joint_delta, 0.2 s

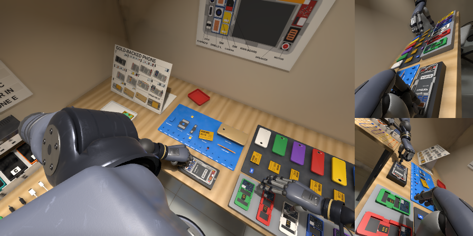R joints 26 25 -35 85 84 -76 -73, 460 -65 89, -4 26 -97, -13 96 26, 96, tips 15 -12 123, 21 106 124, 4 106 125, -13 107 122, -28 104 102. L joints -43 55 -12 118 51 -3 -21, 302 249 39, 28 -20 -94, -76 55 -34, 0, tips 21 -45 81, 18 -48 125, 6 -44 75, -10 -40 66, -22 -39 59. Torso joints 814. Base. Head 51 51. Camera 97 59 716, 39 49 -78, 78 -62 0

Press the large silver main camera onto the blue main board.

Rt500500500 L508501485489499510499500t500500500i500501500m500500500r501500501l500500500 B500500500 E499500
